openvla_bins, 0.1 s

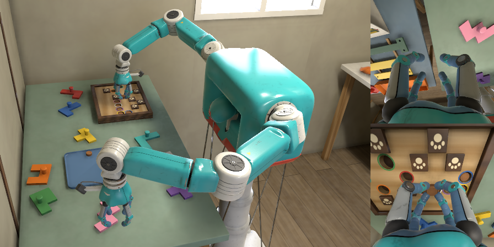R -294 -132 1840, -6 83 55, -47 47 -75, 18, tips 0 -16 122, 15 0 122, 0 16 122, -16 0 122. L -189 257 1070, -6 84 54, -78 -38 50, 45, tips 0 29 123, 29 0 123, 0 -29 123, -29 0 123. Base. Camera 993, 6 -83 -55

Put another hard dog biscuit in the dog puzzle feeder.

130 117 145 128 128 128 7 128 128 128 128 128 128 128 128 128 128 128 128 128 128 128 128 128 128 90 128 128 128 128 128 128 128 128 128 128 128 128 128 128 128
